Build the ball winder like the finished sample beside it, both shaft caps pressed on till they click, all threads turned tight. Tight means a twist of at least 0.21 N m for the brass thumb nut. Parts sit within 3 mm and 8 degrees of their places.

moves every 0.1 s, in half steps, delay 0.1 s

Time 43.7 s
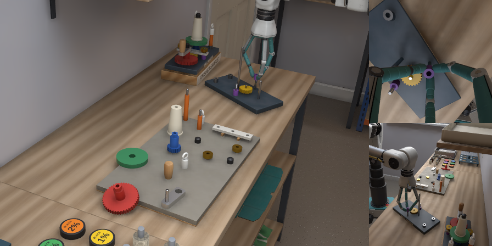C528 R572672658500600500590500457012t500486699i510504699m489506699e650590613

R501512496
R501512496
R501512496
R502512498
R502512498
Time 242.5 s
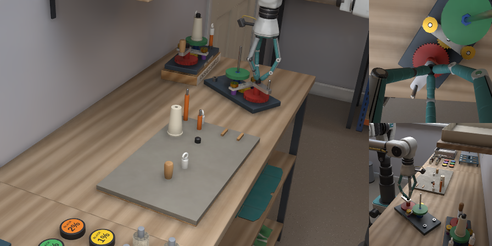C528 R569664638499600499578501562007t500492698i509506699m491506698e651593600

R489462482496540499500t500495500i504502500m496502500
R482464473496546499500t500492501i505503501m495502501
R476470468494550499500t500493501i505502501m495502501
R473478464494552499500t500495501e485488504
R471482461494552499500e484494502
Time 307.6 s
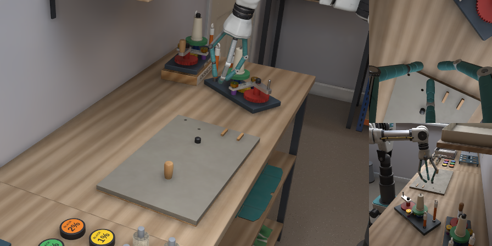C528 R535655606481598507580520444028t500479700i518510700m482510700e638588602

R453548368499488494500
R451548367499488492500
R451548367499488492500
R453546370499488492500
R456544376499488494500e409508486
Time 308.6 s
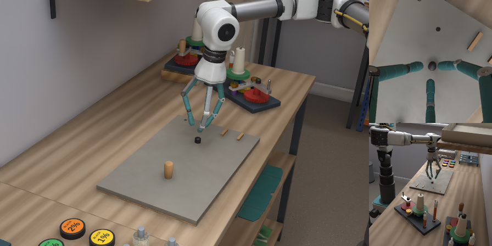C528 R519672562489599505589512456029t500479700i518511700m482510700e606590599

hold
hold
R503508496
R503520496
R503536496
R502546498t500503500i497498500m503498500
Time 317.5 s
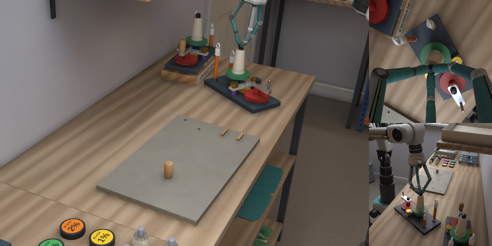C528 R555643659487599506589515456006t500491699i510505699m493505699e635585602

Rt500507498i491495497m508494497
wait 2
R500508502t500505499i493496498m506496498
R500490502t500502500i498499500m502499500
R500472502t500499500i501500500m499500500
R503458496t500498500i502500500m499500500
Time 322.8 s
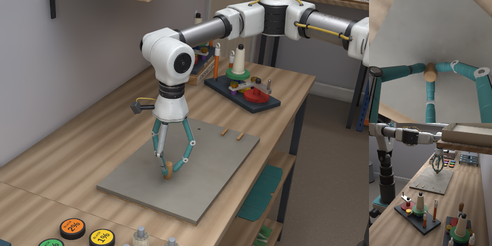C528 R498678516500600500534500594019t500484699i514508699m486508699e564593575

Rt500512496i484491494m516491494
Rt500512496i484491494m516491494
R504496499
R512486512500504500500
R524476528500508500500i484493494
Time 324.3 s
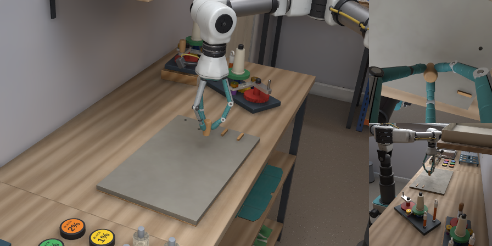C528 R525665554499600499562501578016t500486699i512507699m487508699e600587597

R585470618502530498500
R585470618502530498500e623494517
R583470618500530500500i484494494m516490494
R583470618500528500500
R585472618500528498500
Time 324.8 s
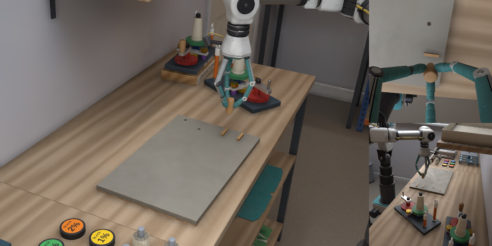C528 R542659578499600499577501564016t500486699i512507699m487508699e625587602

R585472618500528498500
R583472618500528498500
R584470616502530500500
R586470616502528500500
R586470616502528500500
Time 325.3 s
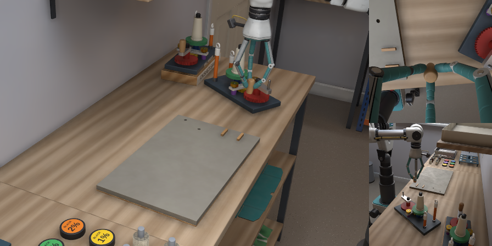C528 R558654602500600499588501548016t500486699i512507699m487508699e646588601

R584470616500528498500
R579472609500528498500
R565476591500524498500
R550482568502518500500
R532488541
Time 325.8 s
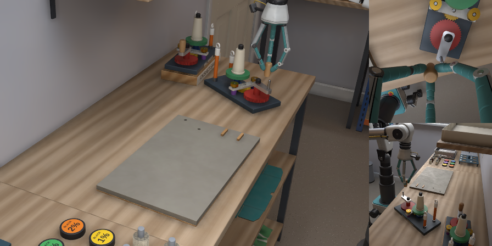C528 R573649623500600499595501532016t500486699i512507699m487508699e658589598

hold
hold
hold
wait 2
R501498496
R501504496
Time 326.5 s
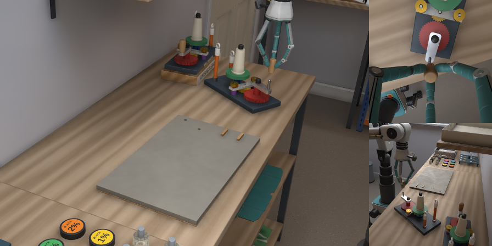C528 R577648628499600500596501528016t500486699i512507699m487508699e660589598

R501508494502500500500
R501512494
R501512494
R501512494
R501512494502500500500
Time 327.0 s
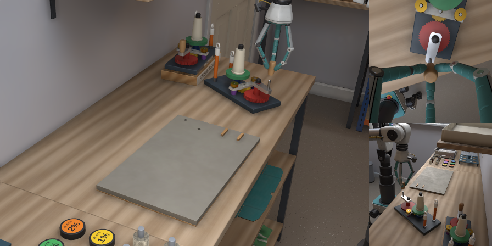C528 R577650628499600500596500528016t500486699i512507699m487508699e660589598

R501512494t500510497i484494494m517491493
R501512492
R501512494502500500500
R501512494
R501512496
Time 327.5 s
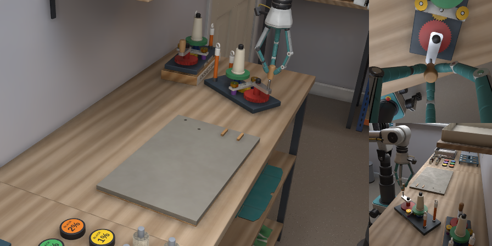C528 R577653627499600501596500528016t500486699i512507699m487508699e661590597

R501512496
R500512498
R500514498
R500514498
R501512496
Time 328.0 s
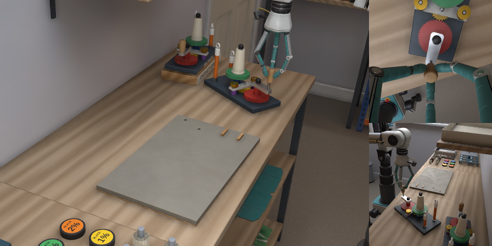C528 R577656627499600502596500528016t500486699i512507699m487508699e661590597

R501512496
R501512496
R500512498
R500512498
R500512498
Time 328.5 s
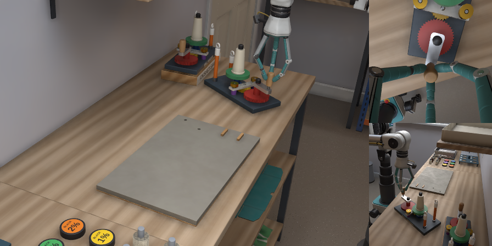C528 R576660627499600502596500528016t500486699i512507699m487508699e661591597

R500510498
R502510500
R502510500t499509498m518491493
R502510500
R500508500
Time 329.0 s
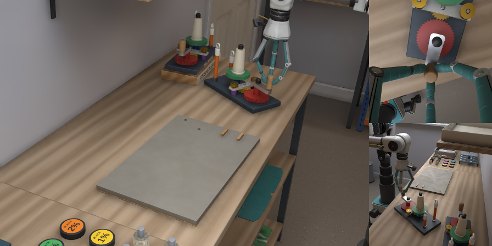C528 R577663628499600502596500528016t500486699i512507699m487508699e661591597

hold
Rt499507497i486495495m516492493
Rt499506498i488496496m515492494
Rm514492494
Rt499508498i485495495m517491493
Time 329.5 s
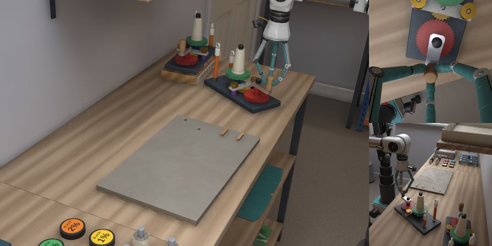C528 R576663628499600502596500528016t500486699i511507699m486508699e661591597

Rt499509497m519490492
Rt499509497m518491493
R500500500t499509497i485494495
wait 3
Rt500504499i492497498m510495497
Rt500499500i500500501m501500500
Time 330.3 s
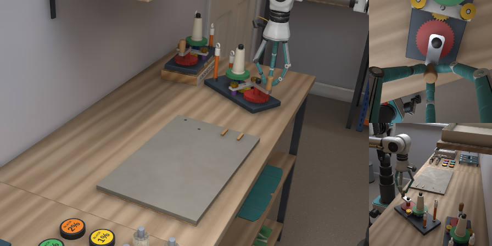C528 R576663628499600502596500528016t500487699i511507699m486508699e661591597

Ri501501500m499500500
Rt500498500i501501500m499501500
R500498498t500498500i502501500m499501500
Rt500497500i503501500m499501500
Rt500496500i505502500m497502500
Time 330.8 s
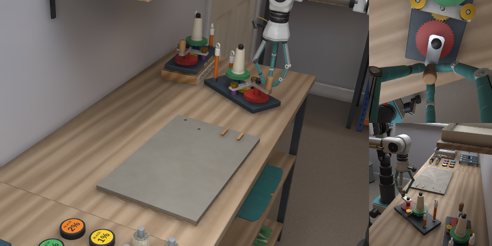C528 R576664628499600502596500528021t500484699i513509699m483510700e661591597

Rt500496501i505502500
Rm499500500
Rt500498500
Rt500499500
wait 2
Rt500505500i496497500m505497500
hold
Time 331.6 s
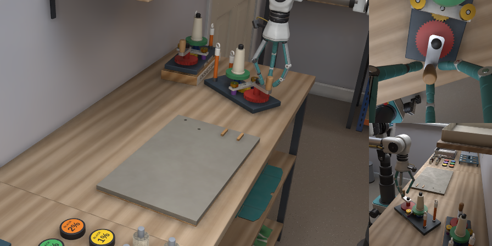C528 R576664628499600502596500528030t500478700i518511700m481511700e661591597

Rt500505500i496497500m505497500
Rt500502499i498499499m503499499
Rt500505498i494497498m508496497
Rt500505498i493496497m509495496
Rt500503499i496498499m506496498
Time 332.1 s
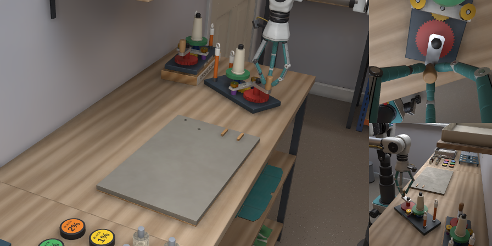C528 R576664628499600502596500528018t500484699i513507699m486508699e661591597

Rt500504499i495498498m507495498
Rt500506498i493497497m508494497
Ri492496497m509494496
hold
Ri493497498
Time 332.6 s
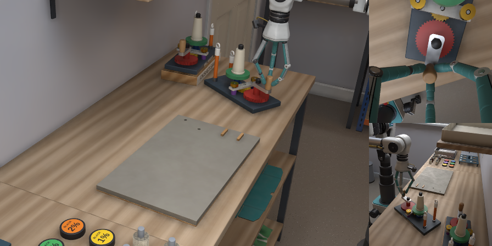C528 R576664628499600502596500528017t500485698i512506698m486508699e661591597

Rm509494497
hold
R502496498
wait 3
Rt500504499i495497498m507495498
Rt500501499i498499499m502498499
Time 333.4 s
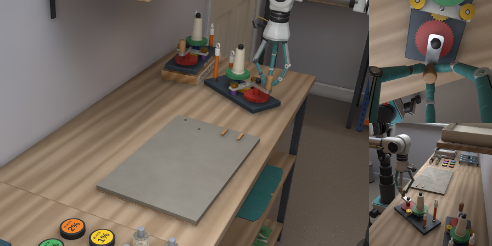C528 R576664629499600502596500528017t500485698i512507698m486508699e661591597

Rt500499500i501500500m499500500
Rt500499500i501501500m499501500
Rt500498500i502501500m499501500
Rt500498500i502502500m498501500
Rt500498500i502501500m498501500
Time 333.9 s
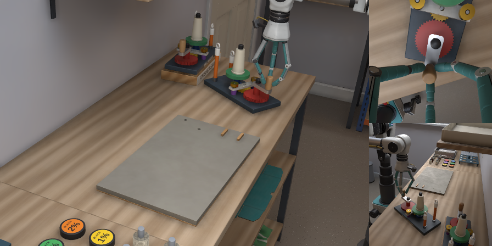C528 R577664629499600502596500528021t500483698i514508698m484509699e661591597

Ri502501500
Rt500498501i503502501m499501500
Rt500498501i503502501m499501500
Rt500498501
hold
Rt500499500i501501500
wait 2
Rt500505500i496498500m504498500
hold
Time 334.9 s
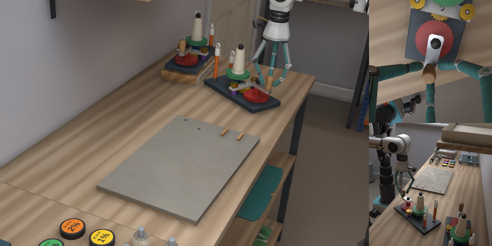C528 R576664629499600502596500528030t500479699i519511699m481511699e661591597

Rt500505500m504498500
Rt500501500i501500500m501500500
Rt500504499i496497499m505497498
Rt500505498i494496498m507495497
hold
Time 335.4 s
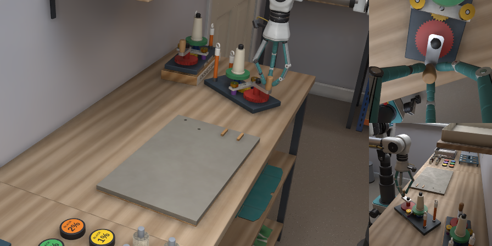C528 R576664629499600502596500528019t500485699i514508699m486509699e661591597

Rt500505499i496498499m507495498
Rt500506498i494497498m508494497
Rt500507498i493496498m510493497
Rt500508497i492496497
Rt500507498m511492496
hold
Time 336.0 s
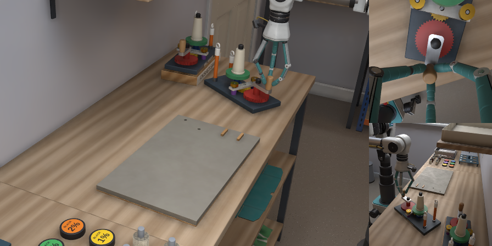C528 R577664629499600502596500528016t500486699i512506698m486509699e661591597

hold
hold
R500496498
hold
hold
Rt500503499i496498499m505496498
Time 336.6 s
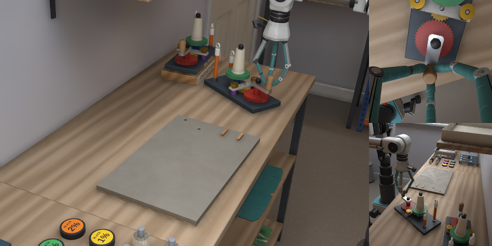C528 R577664629499600502596500528016t500486699i512506698m486509699e661591597

Rt500501500i500500501m500500501
Rt500499500i501501500m499500500
Rt500498500i501501500m499501500
Rt500497500i502501499m499501499
Rt500497500i503501500m498501500
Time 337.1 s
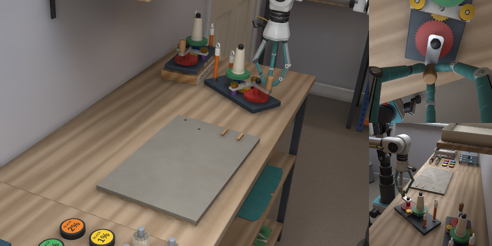C528 R576663629499600502596500528019t500485699i512507699m484510700e661591597

Rt500497500i503502500m498501500
Rt500497500i503502501
Ri503502501m499500500
Rt500498501m499500500
Ri502501500
hold
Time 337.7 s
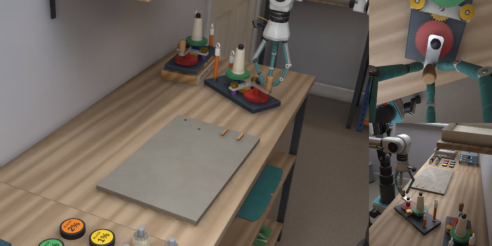C528 R576663629499600502596500528028t500479699i517510699m482511700e661591597

Ri501501500
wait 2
R503478496t500495500i504502501m496502500
R509456493
R526428486i503502500
R550410475498500500500
R576408463
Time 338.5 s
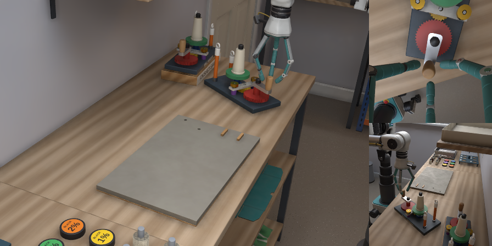C528 R577660628499600502596500528039t500474700i522513700m478513700e662591597

R594414454
R605424449
R605434449498500498500e581514462
R589446457
R568460466496500497500
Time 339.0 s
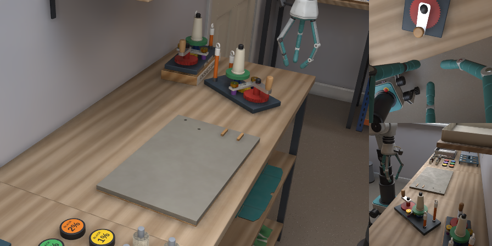C528 R593644621499600501596501528040t500473700i523513699m477513700e677591591

R539476480
R520486489
hold
R503496496500500500500
hold
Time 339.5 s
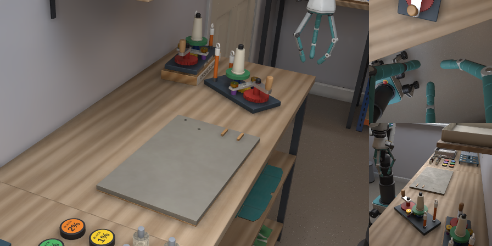C528 R604637616500600500596500528040t500473700i523513699m477513700e683593587

hold
hold
hold
hold
hold
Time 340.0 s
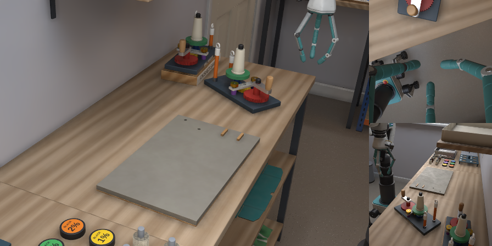C528 R604637616500600500596500528040t500473700i523513699m477513700e683593587

hold
hold
hold
